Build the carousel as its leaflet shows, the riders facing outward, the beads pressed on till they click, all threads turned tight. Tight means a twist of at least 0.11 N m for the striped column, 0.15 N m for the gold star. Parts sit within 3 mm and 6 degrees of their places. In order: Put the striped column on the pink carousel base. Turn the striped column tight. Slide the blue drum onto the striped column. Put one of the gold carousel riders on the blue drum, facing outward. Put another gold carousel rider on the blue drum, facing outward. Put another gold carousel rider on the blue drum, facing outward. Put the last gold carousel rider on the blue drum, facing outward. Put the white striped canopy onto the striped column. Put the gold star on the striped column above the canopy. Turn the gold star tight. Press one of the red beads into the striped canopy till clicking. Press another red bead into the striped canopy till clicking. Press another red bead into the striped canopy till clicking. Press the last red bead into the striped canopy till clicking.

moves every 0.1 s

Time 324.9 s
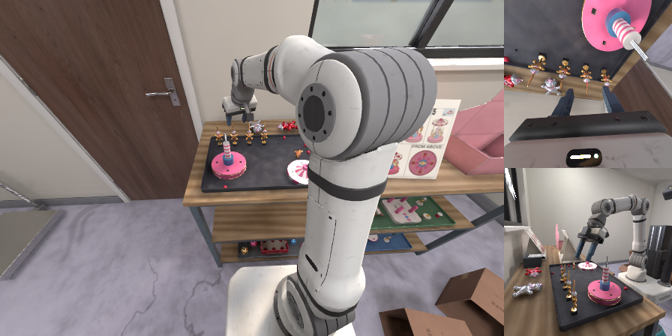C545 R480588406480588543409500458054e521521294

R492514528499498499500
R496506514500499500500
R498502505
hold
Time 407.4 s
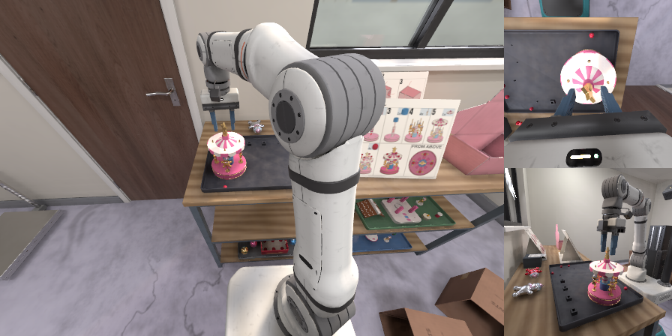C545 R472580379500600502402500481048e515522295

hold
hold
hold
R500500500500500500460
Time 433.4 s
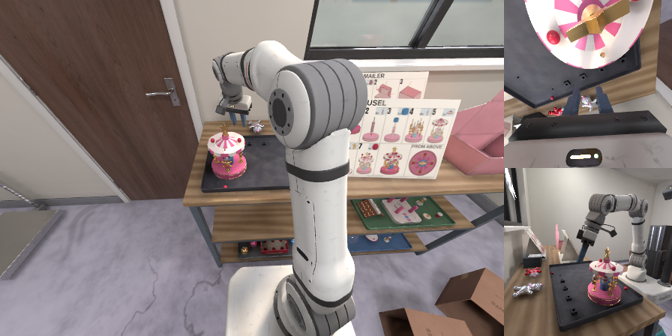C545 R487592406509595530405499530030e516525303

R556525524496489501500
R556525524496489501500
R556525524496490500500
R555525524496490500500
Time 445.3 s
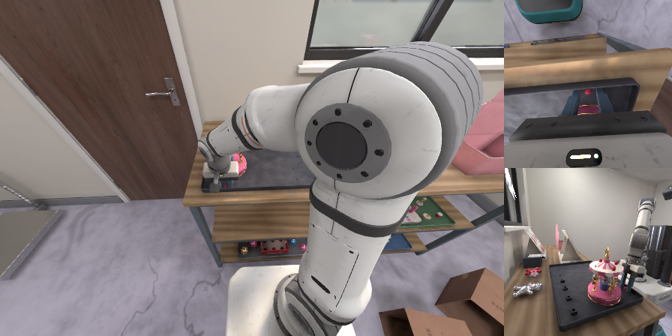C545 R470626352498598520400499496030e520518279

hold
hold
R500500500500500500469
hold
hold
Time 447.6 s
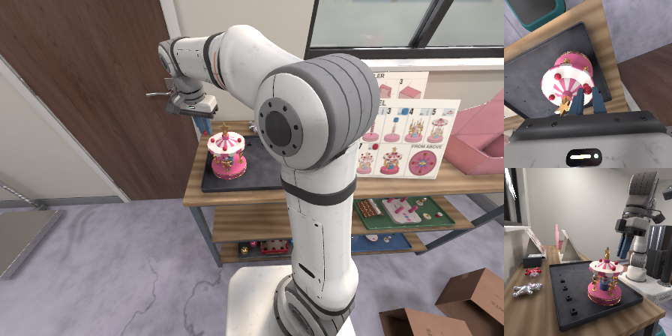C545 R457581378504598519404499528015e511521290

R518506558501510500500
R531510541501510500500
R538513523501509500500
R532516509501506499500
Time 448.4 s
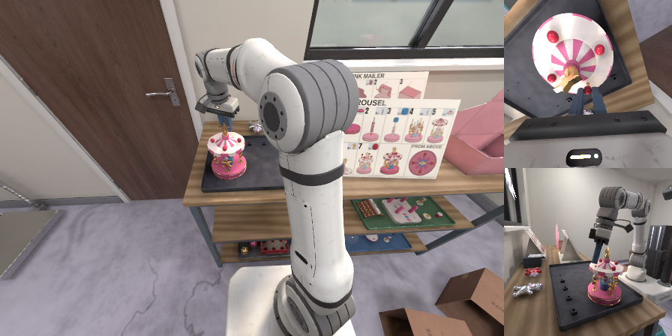C545 R473589393508598519409499542015e512525300

R499500500
hold
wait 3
R500501500
R500503500
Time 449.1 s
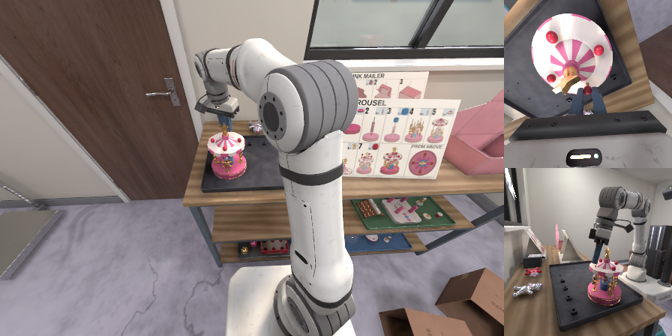C545 R472589393508598519409499542015e512525300

R500505500
R500505499
R500505500
R500505500
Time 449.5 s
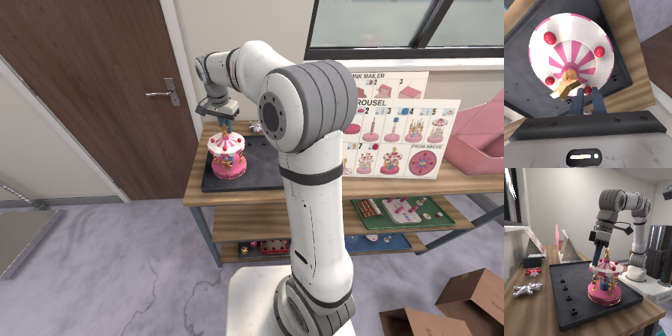C545 R472591393508598519409499542015e512525301

R500506500
R500507499
R500507499
R500508500
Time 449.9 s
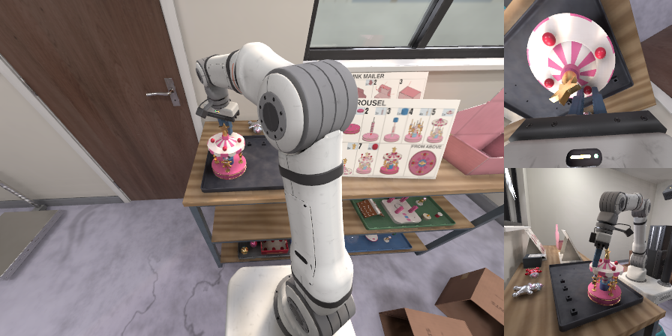C545 R472593393508598519409499542015e512525301

hold
hold
R500504501
R500501500
R500498500
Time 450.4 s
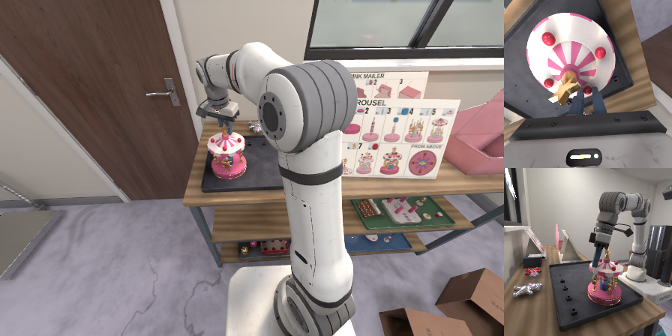C545 R472592393508598519409499542015e512525301

R500496500
hold
R500498500
R500499500
hold
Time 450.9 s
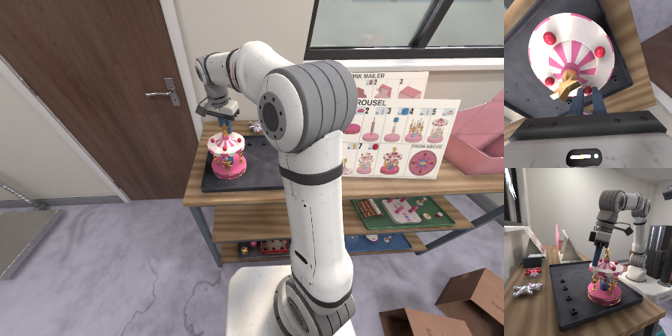C545 R473591393508598519409499542015e512525300

hold
R500502500
R500504500
R500504500
hold
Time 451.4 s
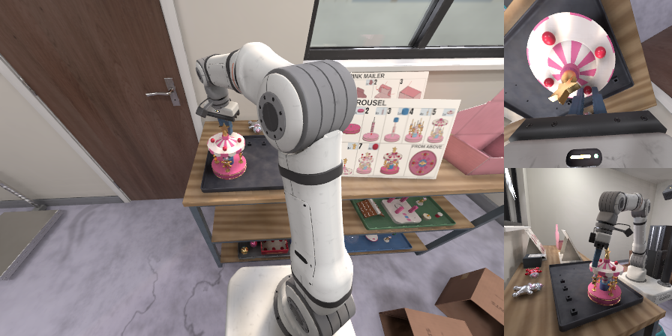C545 R473593393508598519409499542015e512525301

hold
R499500500500500500510
R499500500500500500508
hold
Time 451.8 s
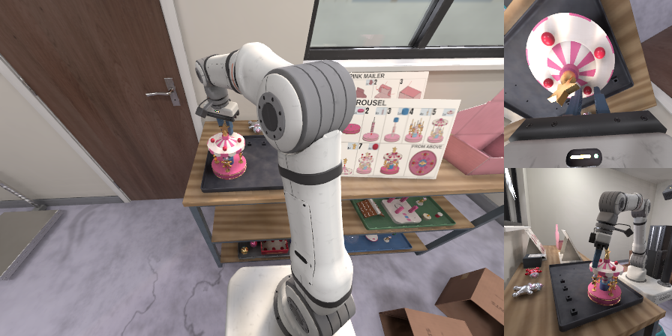C545 R472593393508598519409500542024e512525301

hold
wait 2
R500489498500499500507
R499477496500497500500
R500463496502488499500
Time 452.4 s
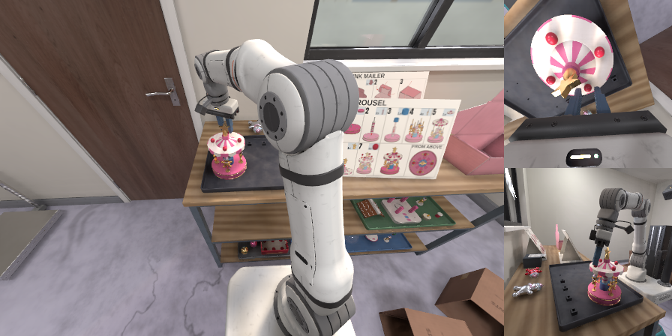C545 R472588392508598519409499540028e512524300

R502457498505478499500
R505453500507467499500
R506453501508461499500
R505456502509460500500
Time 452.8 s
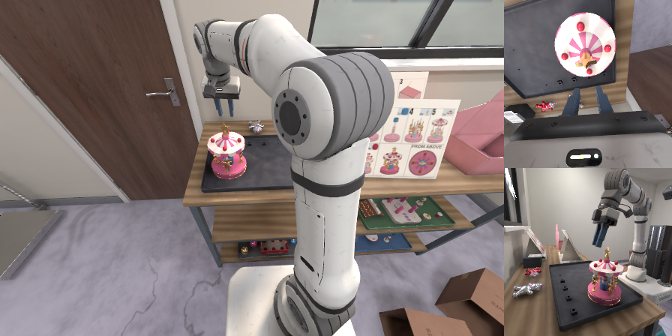C545 R474570392500596529400500501030e517521293

R504460502508464501500
R503469501506472502500
R502479501504480501500
R501489501502489501500
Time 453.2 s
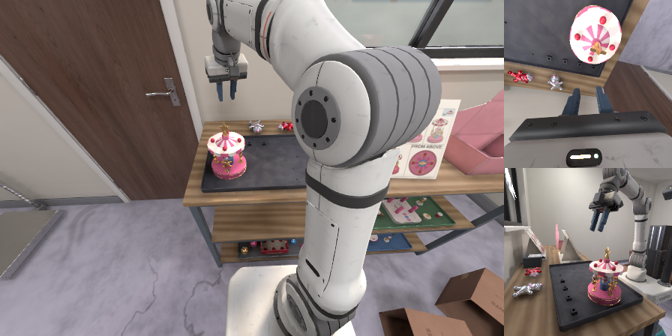C545 R475557392485593535408500461030e521519288

hold
hold
hold
hold
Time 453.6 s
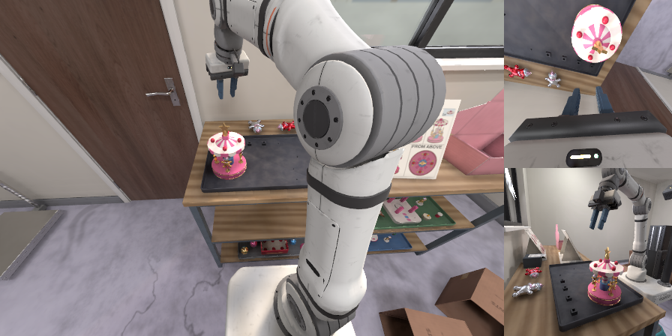C545 R475556392484592535410500457030e521519288

hold
hold
hold
hold
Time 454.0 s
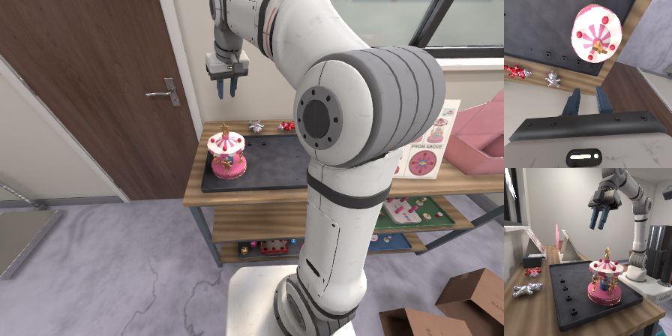C545 R475556392484592535410500457030e521519288

hold
hold
hold
hold
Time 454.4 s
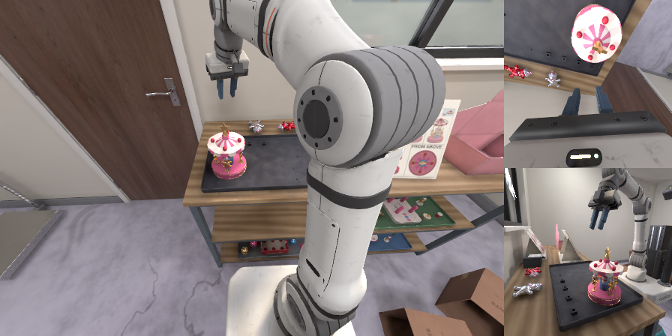C545 R475556392484592535409500457030e521519288

done
